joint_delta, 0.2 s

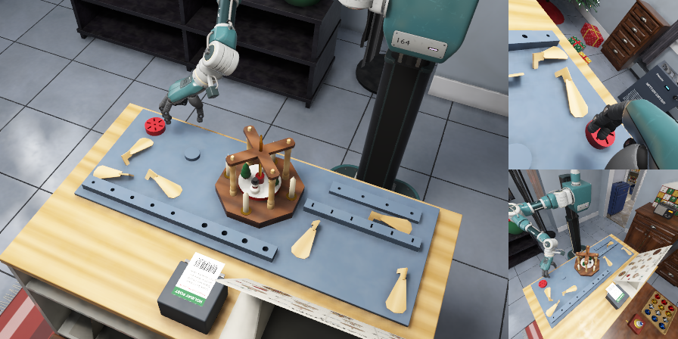R joints 100 97 -121 113 39 -70 99, 398 -523 888, 4 -1 -100, 42 -91 3, 70, tips 15 4 125, 24 89 126, 7 89 126, -10 40 66, -22 39 59. Torso joints 702. Base. Camera 1282 65 1948, -58 -25 -78, -40 92 1

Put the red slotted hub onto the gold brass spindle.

R511499476397525586406501t500500500i500500500m500500500r500500500l500500500 B500500500
